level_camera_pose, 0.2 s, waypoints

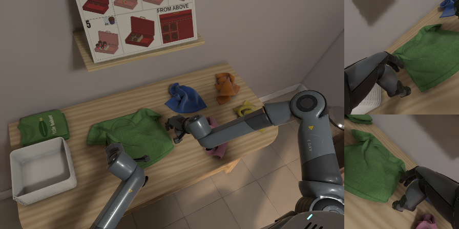R 97 886 528, 1 100 -2, -52 2 85, 59, tips 17 9 124, 27 84 125, 6 85 125, -16 85 121. L -126 887 392, 0 100 1, 45 1 -89, 59, tips 17 -9 123, 27 -85 125, 6 -85 125, -16 -85 121. Base. Camera 1757, 8 81 58, 100 -10 0
R524721382501600498448502585059t500500500i500500500m500500500r500500500 L468722348500600501545501411059t500500500i500500500m500500500r500500500 B500500500

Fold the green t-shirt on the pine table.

R523725382500600499447501585059i500499500m500499500 L471726350500600501545501411059i500501500m500501500r500501500
